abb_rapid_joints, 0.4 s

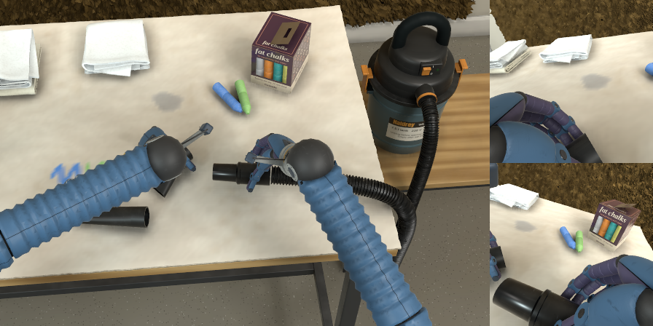R joints 68 53 -38 94 65 -73 49, 861 -387 76, 9 45 -89, 98 -20 0, 45, tips 15 15 145, 22 75 143, 5 75 143, -11 74 139. L joints 98 0 -87 64 46 -78 115, 957 -236 36, 29 -37 -88, -79 -61 0, 51, tips 15 -5 144, 23 -74 142, 6 -69 142, -10 -76 137. Torso joints 250. Camera -174 -248 1420, 62 -7 -78, -10 -100 1
T_ROB_R: MoveAbsJ [67.8,52.5,-37.8,94.0,65.4,-73.3,48.5], vmax, fine, tool0;
T_ROB_R: g_MoveTo 44.8;
T_ROB_R: Set_thumb [14.6,15.3,145.2];
T_ROB_R: Set_index [22.2,75.2,143.4];
T_ROB_R: Set_middle [5.3,75.1,142.9];
T_ROB_R: Set_ring [-10.9,74.5,139.2];
T_ROB_L: MoveAbsJ [97.7,-0.1,-86.6,63.6,45.6,-77.5,114.8], vmax, fine, tool0;
T_ROB_L: g_MoveTo 51.4;
T_ROB_L: Set_thumb [15.0,-5.1,143.8];
T_ROB_L: Set_index [22.7,-73.8,142.3];
T_ROB_L: Set_middle [6.1,-69.3,142.2];
T_ROB_L: Set_ring [-10.1,-76.2,137.4];
Set_torso [249.5];

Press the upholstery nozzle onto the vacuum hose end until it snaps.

T_ROB_R: MoveAbsJ [67.8,52.5,-37.9,94.0,65.3,-73.4,48.5], vmax, fine, tool0;
T_ROB_R: g_MoveTo 29.8;
T_ROB_R: Set_thumb [13.6,48.3,143.2];
T_ROB_R: Set_index [20.4,51.6,137.0];
T_ROB_R: Set_middle [5.7,62.2,138.3];
T_ROB_R: Set_ring [-9.5,66.2,136.9];
T_ROB_L: MoveAbsJ [97.8,0.0,-86.4,63.7,45.8,-77.4,114.3], vmax, fine, tool0;
T_ROB_L: g_MoveTo 25.2;
T_ROB_L: Set_thumb [17.0,-49.1,144.2];
T_ROB_L: Set_index [20.9,-49.8,135.1];
T_ROB_L: Set_middle [6.1,-58.3,138.0];
T_ROB_L: Set_ring [-10.1,-69.5,136.4];
